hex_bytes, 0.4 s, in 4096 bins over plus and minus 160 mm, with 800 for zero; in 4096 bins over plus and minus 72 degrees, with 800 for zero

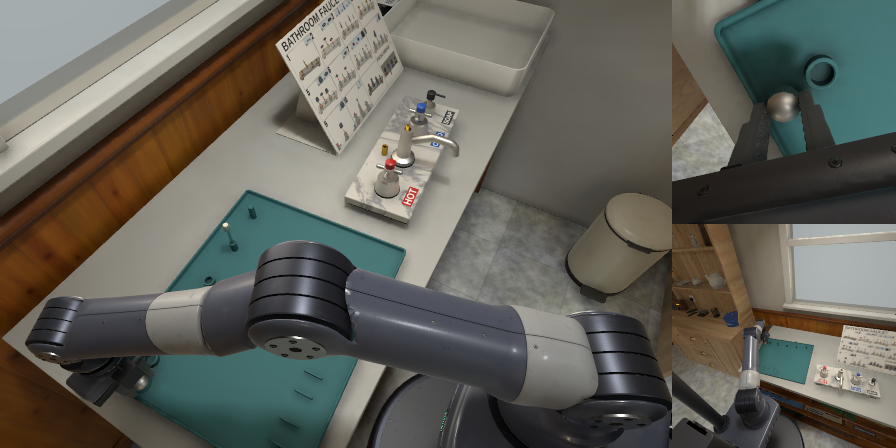R -349 719 201, 0 100 0, 52 0 85, 29. Base. Camera 749, -1 81 59, 100 2 0

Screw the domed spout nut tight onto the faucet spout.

7CC8D36C0800800800FFF800800800
